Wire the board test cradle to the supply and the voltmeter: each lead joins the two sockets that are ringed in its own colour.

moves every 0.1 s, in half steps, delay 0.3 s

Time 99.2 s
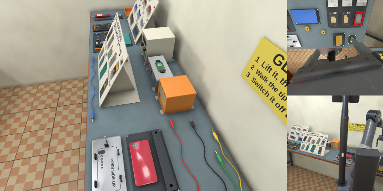C548 R510593196499600500545501411110e433500210

hold
B501502500
B502507500
B504515500
B506523500
B509530500
B511536501
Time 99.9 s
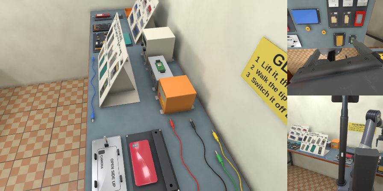C548 R509593198499600501545501411110e433500211

B512542501
B514548501
B515553500
B517557500
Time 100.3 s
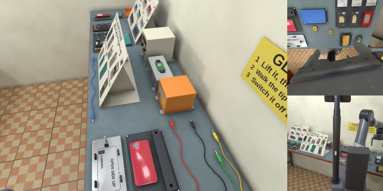C548 R507593212499600501545501411110e431500224

B518561501
B519564501
B519567501
B520568501
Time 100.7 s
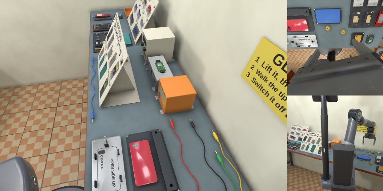C548 R502593237499600501545501411110e426500247

B520569501
R500500500 B520569501
B519569501
B519566501
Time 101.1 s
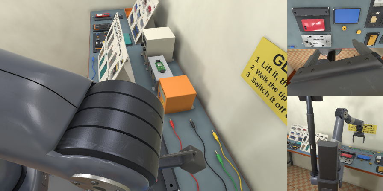C548 R496593267500600501545501411110e421500277

B519564501
B518560500
B516556500
B514551501
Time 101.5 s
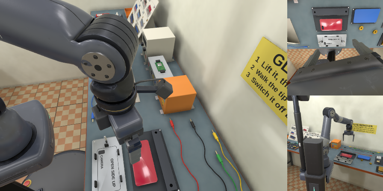C548 R490593297499600500546501411110e415500307

B513546501
B512540500
B510534500
B508527501
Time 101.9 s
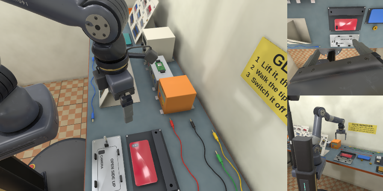C548 R485593322499600500546501411110e410500332

B506519501
B504512500
hold
hold
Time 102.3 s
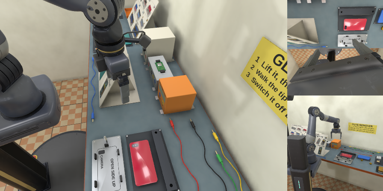C548 R483593336499600500546500411110e407500348

hold
hold
hold
R508508501500492500460
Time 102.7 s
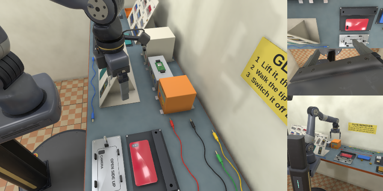C548 R482593338499600500546501411110e406500351

R518518502500484500460
R528528504500476500460
R538534503500470500460
R548542504500466500460
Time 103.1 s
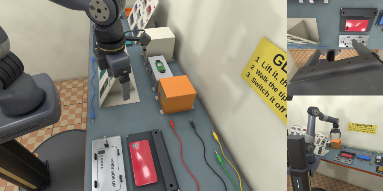C548 R484594338499600500549501413102e407500351

R556548507500462500460
R559552508500462498460
R564554506500462498463
R566558507500462500500
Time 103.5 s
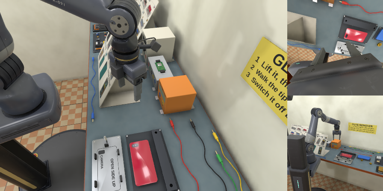C548 R493602339499600500568501427066e417504350

R568558507500462500500
R567558509500462498500
R565558509500462498500
R564558506498462498500
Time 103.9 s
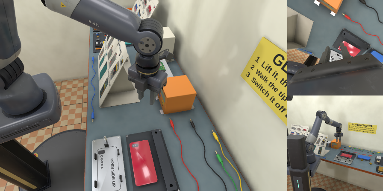C548 R507615340499600500586501450030e432512349

R560558506498462498500
R554556505500462498500
R548554504500464500500
R536550505500466500500
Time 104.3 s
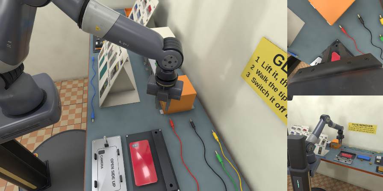C548 R521628342499600500597501477025e447524349

R526544503500468498500
R516534502500472498500
R508528501500478498500
R502520500500484498500
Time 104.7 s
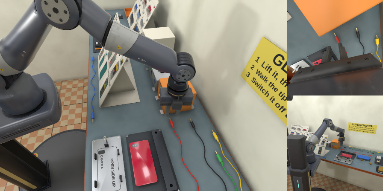C548 R531639343499600500600501503025e457537349

R500512498500490500500
R498504498500496500500
R498500500
hold
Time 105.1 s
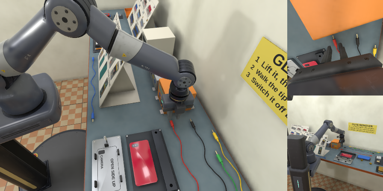C548 R533645343500600500598500519025e461541349

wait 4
R496496499
hold
hold
hold
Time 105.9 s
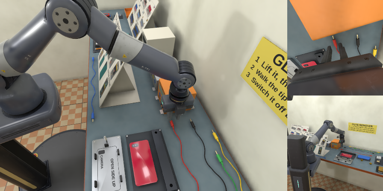C548 R533646343500600500598500520025e461542349

R498510498
R498520498
R498528498
R498532500
